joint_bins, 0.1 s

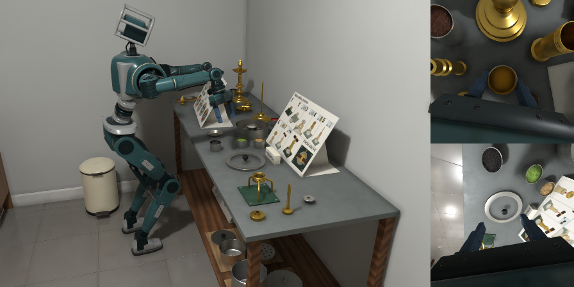R joints 67 111 -59 107 -96 85 -111, 300 -609 1002, 18 -28 -94, 94 34 7, 76. L joints 67 28 -52 48 -112 75 -30, 672 261 842, 29 -25 -92, -65 -76 0, 56. Torso joints 341. Base. Camera -487 -2158 1621, 39 83 -40, 90 -43 0

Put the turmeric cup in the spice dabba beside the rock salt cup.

128 128 128 128 128 128 128 176 132 130 128 132 129 134 132 110 128 128 128 128
